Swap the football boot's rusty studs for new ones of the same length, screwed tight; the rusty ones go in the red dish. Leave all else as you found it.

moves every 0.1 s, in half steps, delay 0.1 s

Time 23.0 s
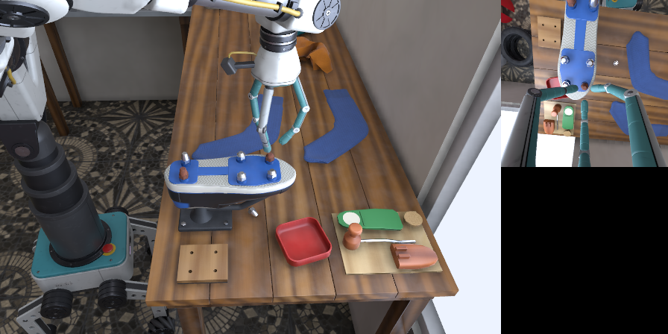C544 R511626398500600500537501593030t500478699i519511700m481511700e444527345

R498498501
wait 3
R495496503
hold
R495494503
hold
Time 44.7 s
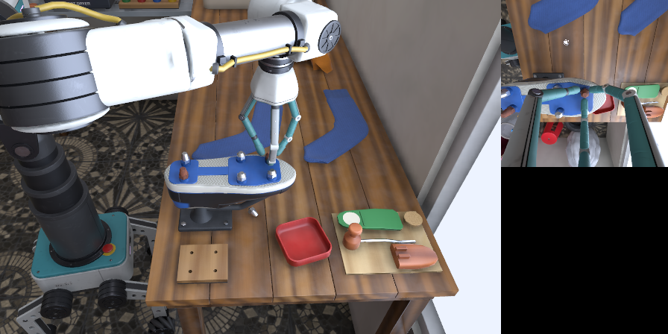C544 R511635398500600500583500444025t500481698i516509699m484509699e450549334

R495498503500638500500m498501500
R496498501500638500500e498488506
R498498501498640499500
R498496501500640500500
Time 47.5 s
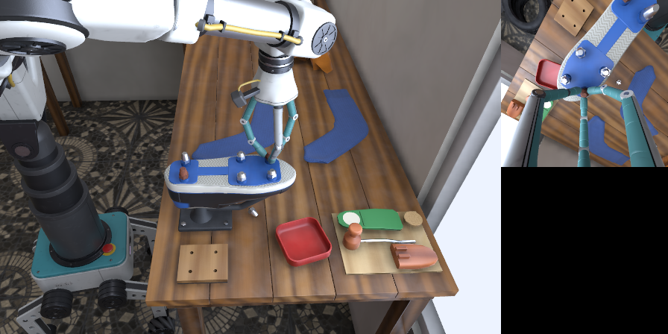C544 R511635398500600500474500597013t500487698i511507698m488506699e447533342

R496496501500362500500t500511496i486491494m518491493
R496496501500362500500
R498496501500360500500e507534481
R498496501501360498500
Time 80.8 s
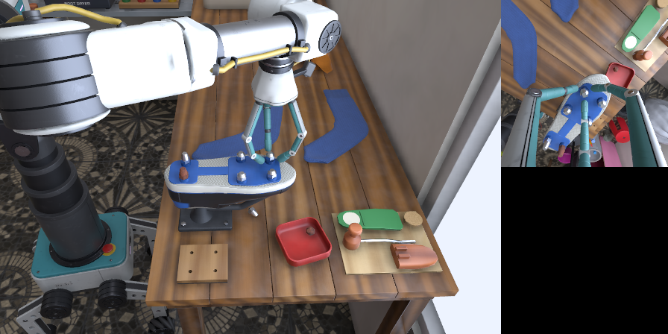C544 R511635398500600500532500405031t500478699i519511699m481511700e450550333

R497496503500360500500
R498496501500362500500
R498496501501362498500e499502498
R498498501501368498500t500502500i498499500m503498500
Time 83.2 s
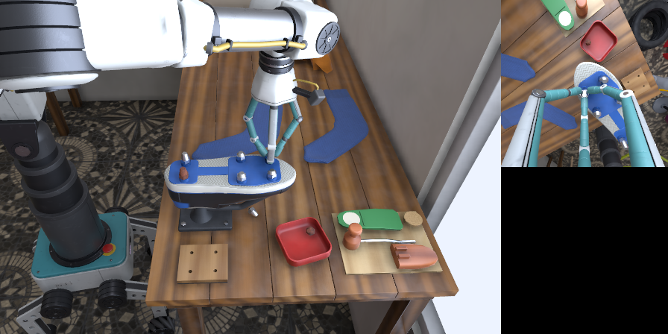C544 R511635398500600500404500473012t500487698i511506698m490506699e449540338

R498494501500640500500t500511496i484493494m517490492
R498494501500640500500e496478514
R496494501498640499500t500513495i482491492m519488491
R496494501500640500500t500511497i484492494m517489493
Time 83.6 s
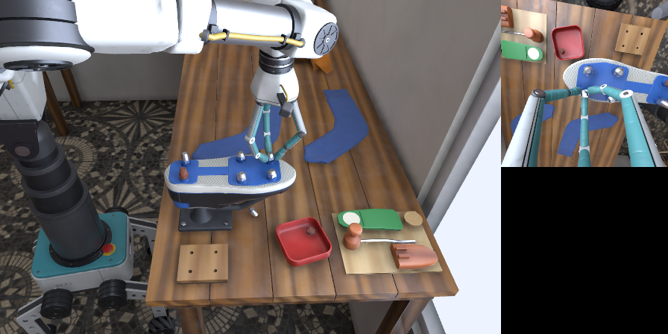C544 R511635398500600500410500543012t500488698i511506698m490506699e448536340

R496494501500638500500e496478515
R496494501500640500500t500512496i483492493m518489492e500494506
R496496501500640500500t500511496i485493494m517490492e501498504
R498496501500640500500e502504499
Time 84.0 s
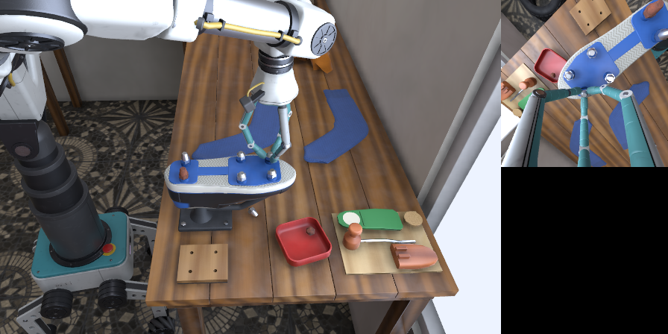C544 R511635398500600500479500598012t500488698i511506699m489506699e447532342

R496494501500638500500i485492494
R498494501500632500500t500513496i482491493m520488491e499488510
R496494501500594500500t500511496i485492494m518489492
hold
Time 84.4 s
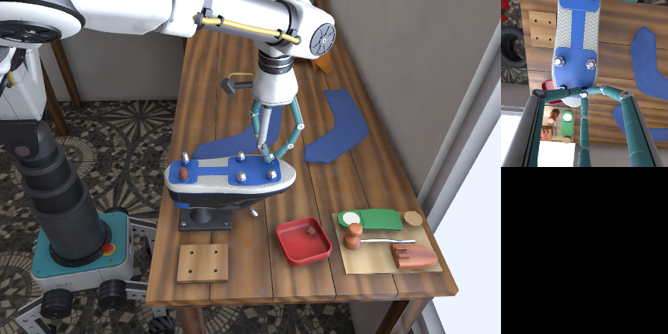C544 R511635398500600500546500589012t500488698i511506699m489506699e447530344

R498494501500518500500
Rt500513495i482490492m520488490
Rt500515495i479489491m523486489
Rt500511496i485492493m517489492
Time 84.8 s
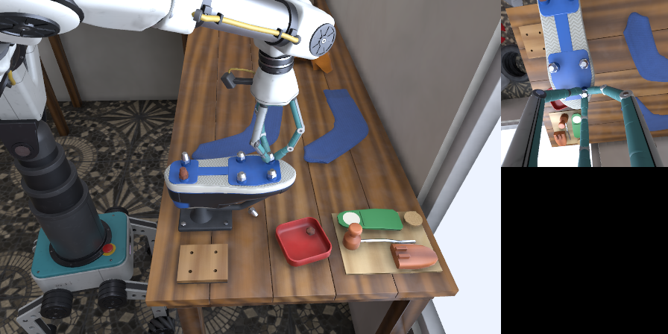C544 R511635398500600500557500582011t500488698i511506699m490506699e446529344

hold
hold
R495492503i484492494
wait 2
Rt500505498i492496497m509494496
R496492501500492500500t500499500i500500499m501500500
R496492501500454500500i501500500m499500500
R496494501500410500500t500499500i502501500m499501500
R498498501500378500500t500498500i502501500m499501499e511538476
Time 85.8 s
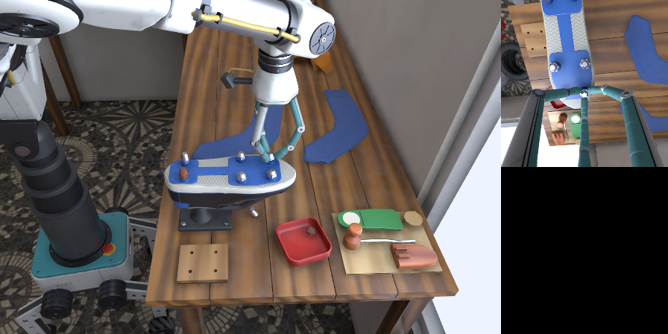C544 R511634398500600500545500589015t500486698i512507699m487507700e446530343

R498500501500366500500t500497500i503501500m499501499
R498500501500362500500t500494500i505503500m495504499
R498498501498362499500t500495501m494504500e508538477
R498498501498362499500t500496501i503502501m496503501
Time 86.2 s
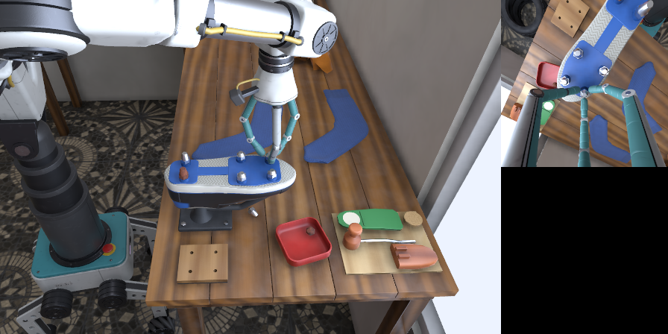C544 R511634398500600501480499598022t500483698i515509699m485509699e447534340

R498498501500362500500
R498498501500360500500
R497496503501360498500m500499500e505532483
R498496501501360498500
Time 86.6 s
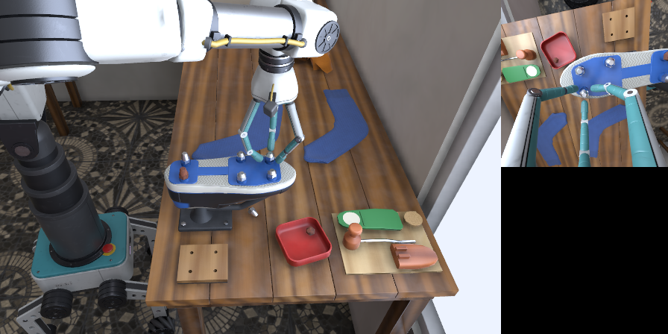C544 R511634398500600500410500544030t500479699i519511700m481512700e449540337

R498498501500362500500
R498496501500362500500e506528487
R497496503500362500500m501500500
R498496501500360500500
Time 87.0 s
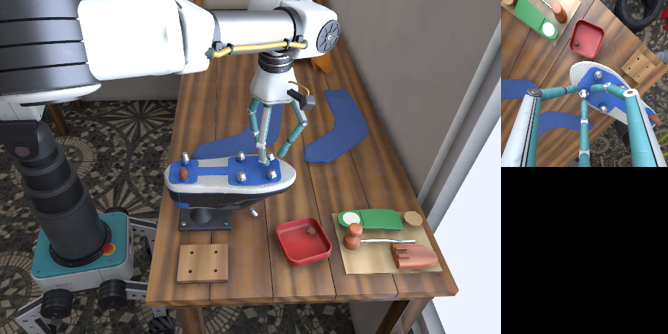C544 R511634398500600500403500474030t500479699i519511700m480511700e449543336

R496498499500360500500e503526488
R498498501501360498500
R498498501501362498500
R498496501500362500500e505524491
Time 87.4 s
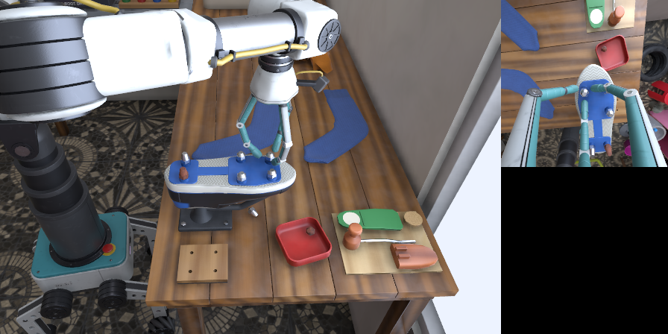C544 R511634398500600500462500408030t500479699i519511700m481511700e450548334

R497496503500360500500
R498498501500360500500
R498498501500360500500e502520492
R498498501500362500500
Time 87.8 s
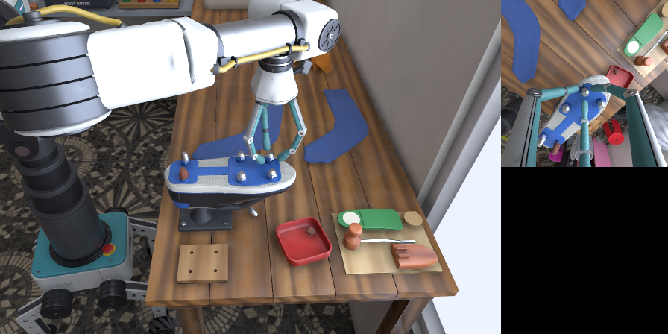C544 R511634398500600500541500409030t500479699i519511700m481511700e451550333

R498498501500362500500e501506498
R498496501500362500500
R498496501500368500500t500502500i497498500m503498500
R497496503500406500500t500504500i495497500m505497500
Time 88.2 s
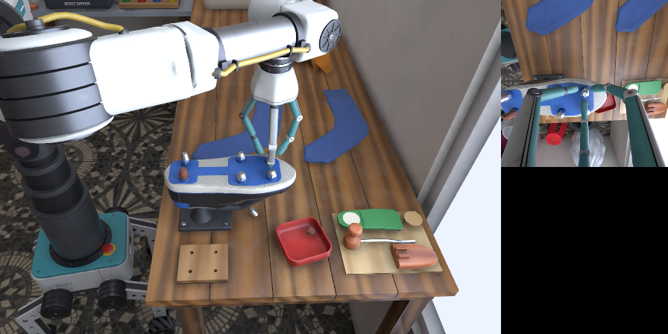C544 R511634398500600500594500467030t500479699i518511700m481511700e451551333

Rt500504500
R498498501500484500500t500504500i495497500m505497500
R498498501500506500500t500504500m504498500
R498498501500548500500t500501500i499500500m501500500
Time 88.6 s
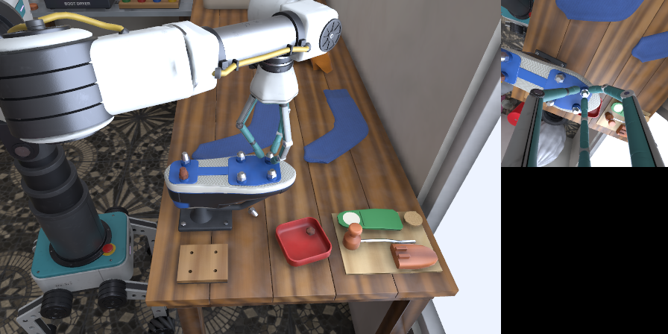C544 R511634398500600500600500497019t500483699i513508700m487508700e451551333

R498498501500590500500t500504498i493496497m507496497
R498496501500620500500t500510496i484491493m515491493e498492501
R496496501500634500500t500515494i477488490m521487490
R496496501500638500500t500510497i482491493m516489493
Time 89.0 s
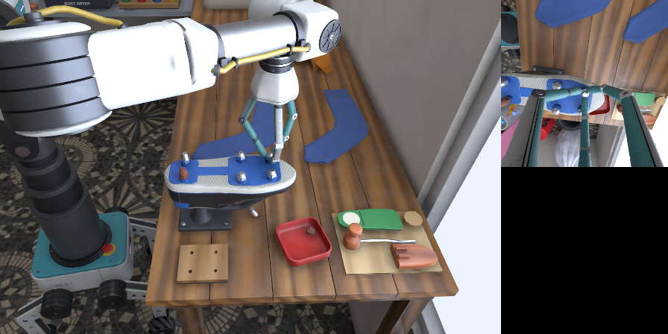C544 R511635398499600500586501448013t500488698i512505699m489507699e450549334

R496496501498640499500e497488503
R497496503498640499500t500511497i480491492m516489493
R498496501500638500500t500513495i477490490m519488491
R498496501500638500500t500515494i475489489m521487490e497488503
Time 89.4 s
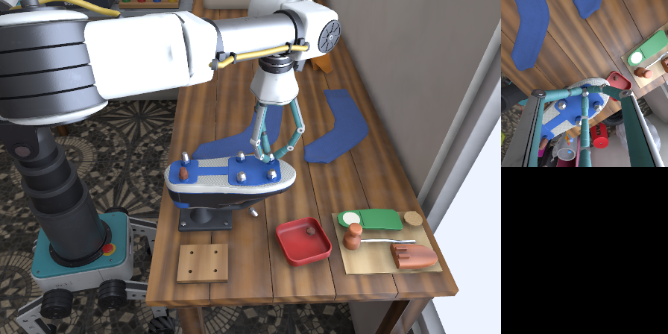C544 R511635398500600500531500405012t500488698i512505699m490507699e450547334

R496496501500640500500t500513495i478490490m519488491
R496496501498640499500t500509497i481493492m515490493
R496498501498640499500t500507498i482493493m514491494
R498498501498638499500t500502500i489498496m507495497e497482510
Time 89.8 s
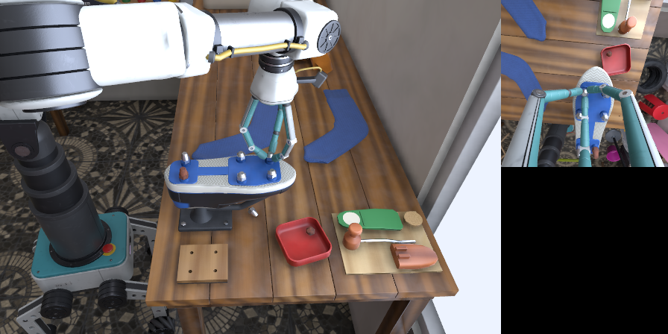C544 R511634398500600501452500412010t500489697i512505699m491506698e449543336

R498500501500638500500t500501500i492500498m503497499
R498502501500640500500t500502499i494497498m505498498
R498502501500640500500t500504499i493496498m507497498e497484510
R498502501500640500500t500505499i492495497m509496497
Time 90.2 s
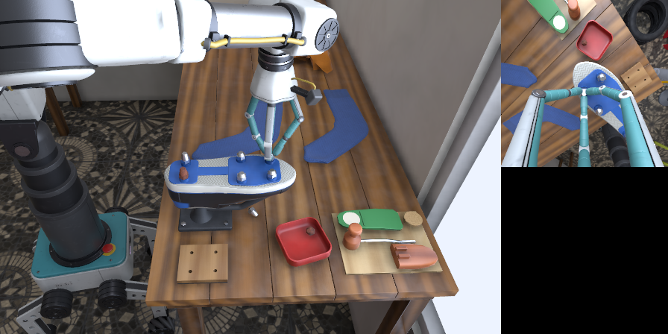C544 R511634398500600500403500474007t500488697i508505697m492504697e448539338

R498502501500638500500t500506498i491494496m510496496
R498502501500638500500t500507498i489494496m511495496
R498502501500640500500t500508497i488493495m513494495
R498502501500640500500t500509497i487492494m514493494e498480516
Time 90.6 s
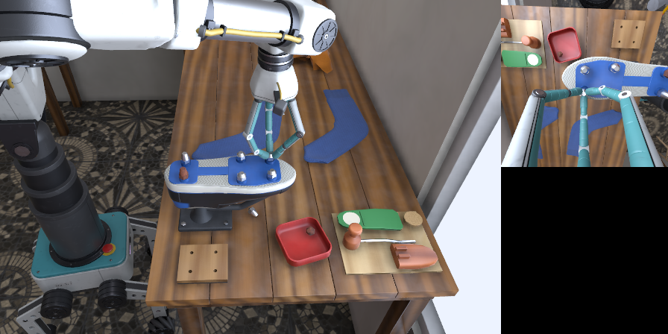C544 R511634398500600500421500561006t500489697i507505697m491503697e447533342

R498502501500640500500t500510497i486491494m516493494e501496504
R498502499499640502500t500510496i484490493m517492493e502502501
R498502499499640502500t500511496i483489492m518491492e503506497
R496502499500638500500t500512495i482488491m520490491
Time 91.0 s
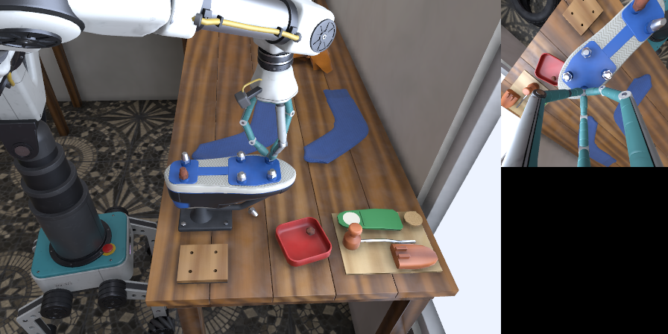C544 R511634398500600500480500598006t500490697i507505698m491503697e447531343

R496502501500630500500t500513495i480488490e499488510
R496502501500594500500i480487490m521489490
hold
hold
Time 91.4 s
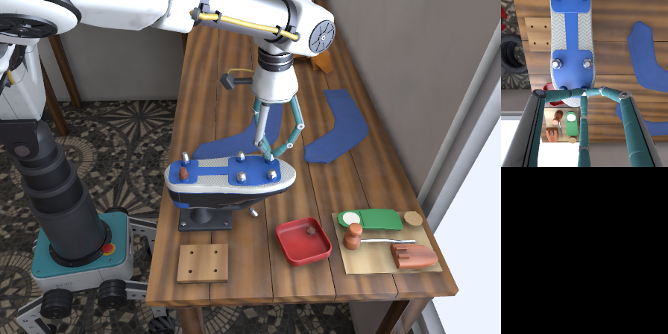C544 R511634398500600500555499584005t500491696i507505698m491504697e446529345

hold
hold
hold
Rt500511497i482489492m519491492
R496502501499490502500t500502500i494495497m507497497
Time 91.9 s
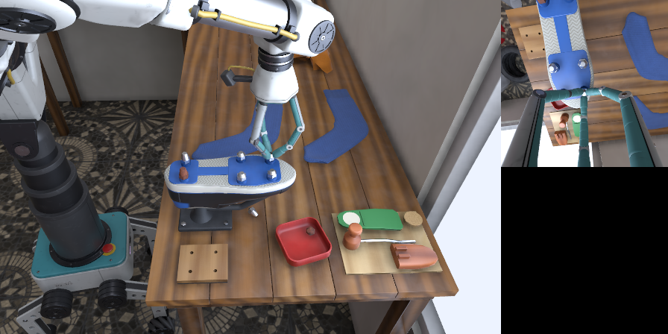C544 R511634398500600501558499581005t500491696i507505698m491504697e446528345

R496502501499452502500t500491502i507503501m495505501
R496504501500410500500t500488503i512505502m490507502
R496506501500378500500t500488503i514506503m488508503e511540474
R498504501498364499500t500495501m490507502
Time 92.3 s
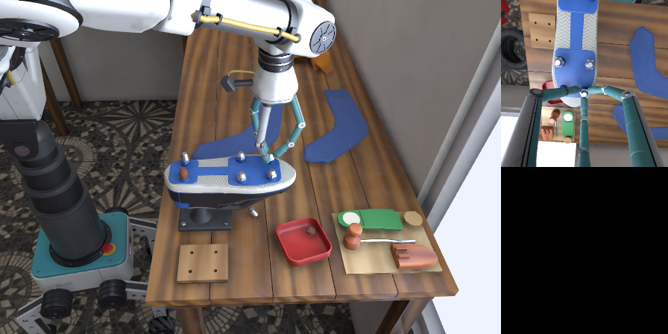C544 R511634398500600501531500595023t500480699i515509699m485508699e446530344

R498502501498360499500i502501500m498502500
R498500501500360500500m501500500e508538477
R497500503500362500500m502499500
R498498501500362500500i499500500m501499500
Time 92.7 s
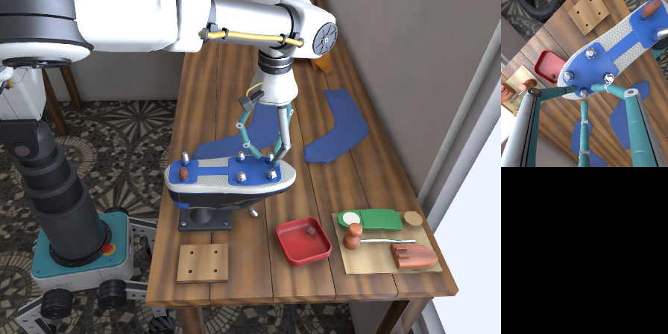C544 R511635398500600500444500583032t500478700i520511700m481512700e448537339

R498498501501360498500e505534481
R498496501501360498500
R498498501500360500500e507534483
R498498501500362500500
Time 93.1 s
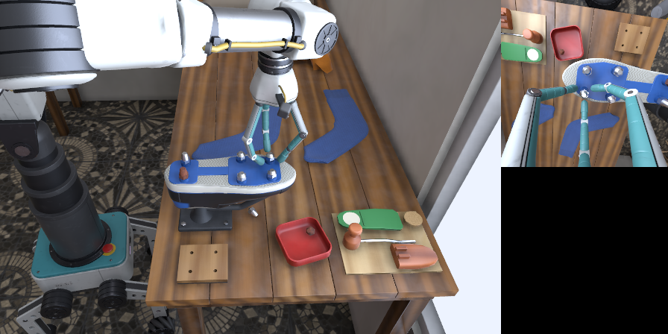C544 R511635398500600500403500525031t500478700i519511700m481511700e449541337

R497498503500362500500
R498496501500362500500e505526489
R498496501501360498500
R498498501501360498500
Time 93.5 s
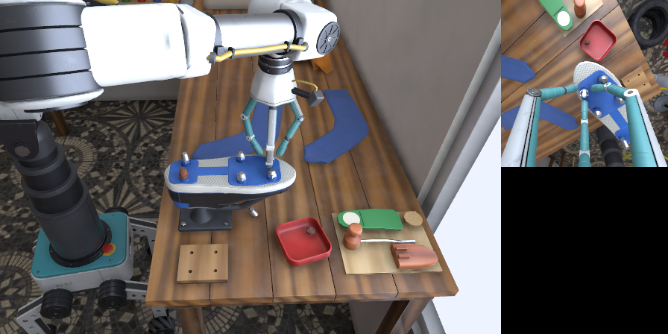C544 R511635398500600500415500447031t500478700i519511700m481511700e450544336

R498498501500360500500e505524491
R498498501500362500500
R498498501500362500500e505526491
R498496501500362500500
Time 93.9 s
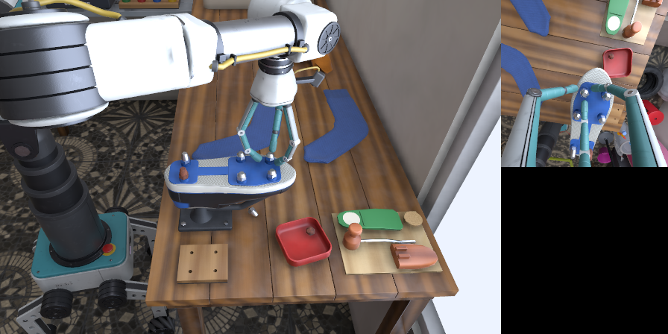C544 R511635398500600500480500402031t500478700i519511700m481511700e450548334

R498498501500360500500
R498496501501360498500e504522493
R498498501500360500500
R498498501500362500500e501504498
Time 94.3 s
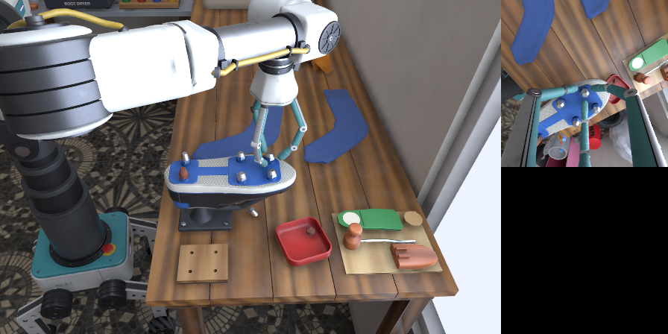C544 R511635398500600500558500418031t500478700i519511700m481511700e451550333

R498498501500362500500
R497498503500368500500t500503500i497498500m503498500
R497496503500406500500t500505500i495497500m504497500
Rt500505500m504497500
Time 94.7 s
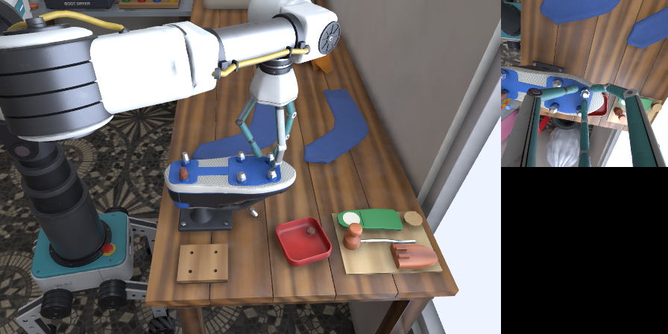C544 R511635398500600500599500483028t500480700i517510700m482510700e451551333

Rt500505500i495497500m504498500
R498498501500506500500t500505500i496498500m505498500
R498498501500548500500t500503499i496498499m504498499
R498498501500590500500t500508497i488493495m511493496e497498497
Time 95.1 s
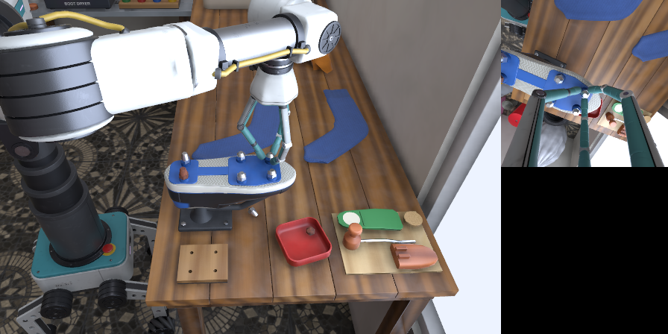C544 R511635398500600500599500488015t500487699i513507700m488507700e451551333

R498496501500622500500t500512495i483490492m516490493
R496496501500634500500i483492493
R496496501500638500500t500511496i482492493m515490493e497488503
R498496501498638499500
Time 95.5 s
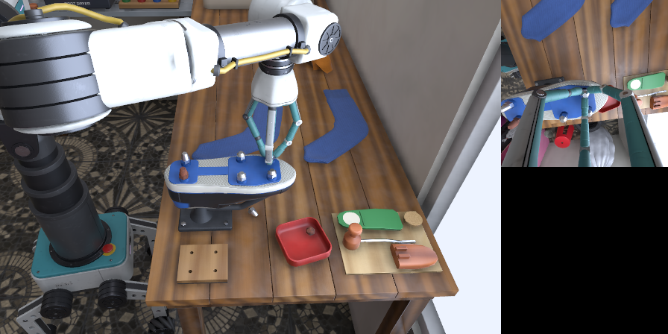C544 R511635398499600500573501431012t500488698i512505699m490507699e450549334

R498496501498640499500t500513495i479491491m517489492e497488503
R496496501500640500500
R496496501500640500500t500515494i477490490m520487491
R496496501500638500500t500517493i474488488m522486489e496484505
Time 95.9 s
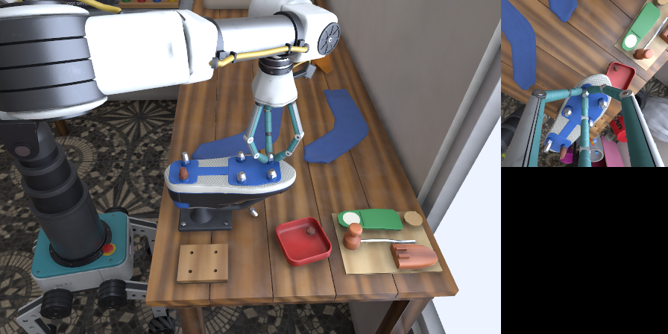C544 R511635398500600500500500400012t500488698i512505699m490507698e450546335

R496496501500638500500i474488489
R496496501498640499500i474489489
R496494501500640500500t500517494e497482510
R496494501500640500500
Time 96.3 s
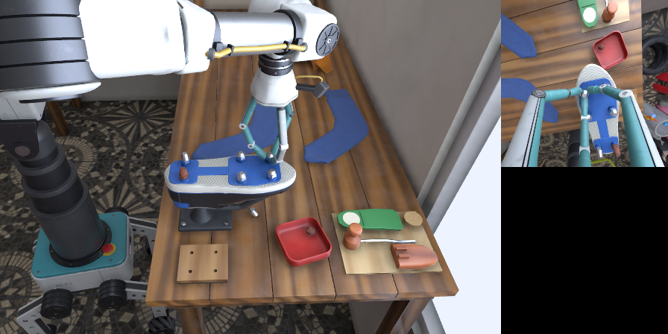C544 R511636398500600500421500439011t500488698i511505699m490506698e449541337

R496494501500638500500
R496494501500638500500t500514495i479491491m518489492e497480512
R496496501500640500500t500517494i477490490m521488490
R496494501500640500500t500518493i476489489m523487489
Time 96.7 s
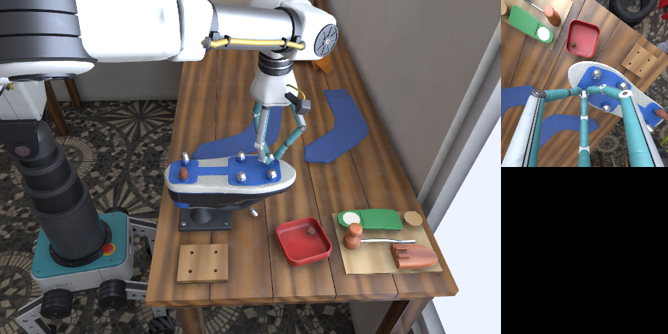C544 R511636398500600501401500516011t500488698i511505699m489506698e448537339

R496494501500640500500t500516495i478490491m520489491e497476518
R495494503499640502500t500518493i476489489m523487489
R498494501500638500500e499480518
R498494501500638500500e500492508
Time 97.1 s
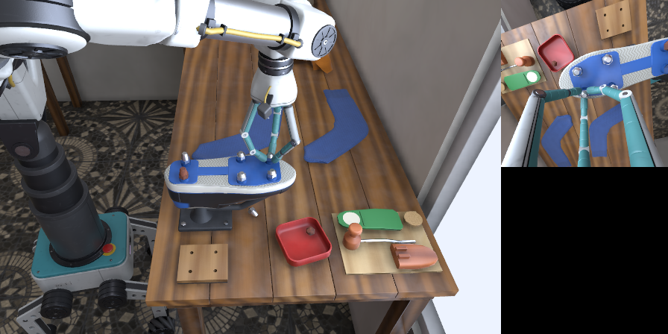C544 R511636398500600500444500583011t500488698i510506699m489506699e447532342

R495494503500638500500t500517494i477488489m524487489e502504499
R496494501500640500500t500511496i484492493m517492493e502506499
R498494501500640500500t500513496i482490492m519490492
R498494501500632500500t500511497i484491494m517491493e500484516
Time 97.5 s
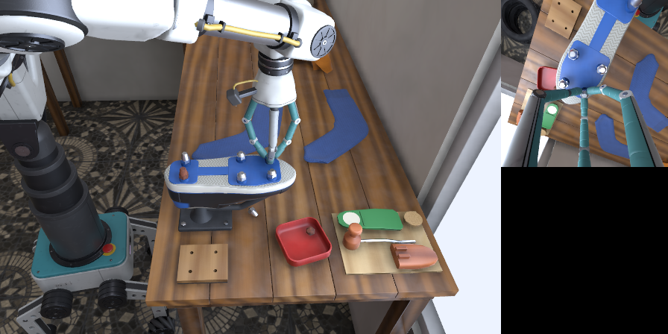C544 R511636398500600500521500598012t500488698i511506699m489506699e447531343

R497494503500594500500t500513496i481490492m519489492
R498494501500552500500t500511496i483492493m516490493
Rm516491493
hold
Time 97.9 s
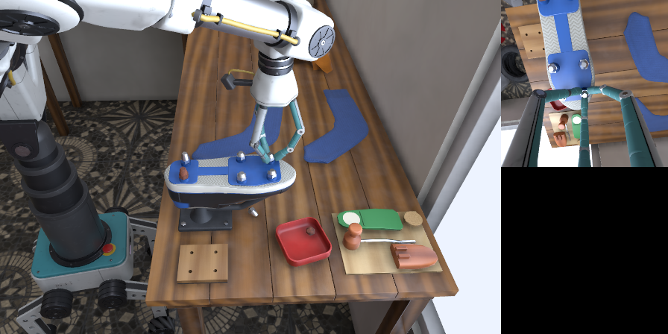C544 R511636398500600500558500581012t500488698i511506699m489506699e446529345

hold
hold
R497494503500498500500t500505498i491495497m508495497
R497494503500490500500t500499500i499500500m500499500
R496496501500452500500i501501500m499501500
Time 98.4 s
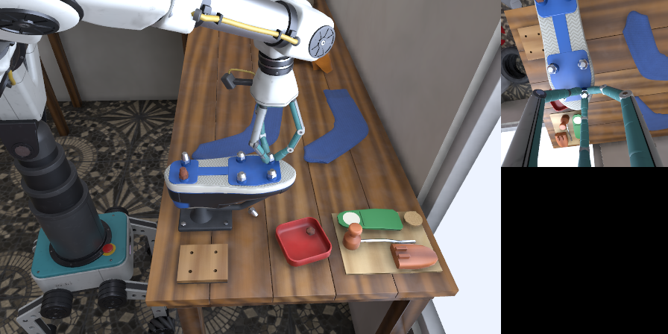C544 R511635398500600500559500581013t500488698i511506699m489507699e446529345

R496496501500410500500t500499500i501501500m499501500
R498496501500380500500t500499500i502501500m499501500e509538473
R498498501500366500500t500497500i503501500m499502500
R498498501500362500500t500493501i506503500m496504500
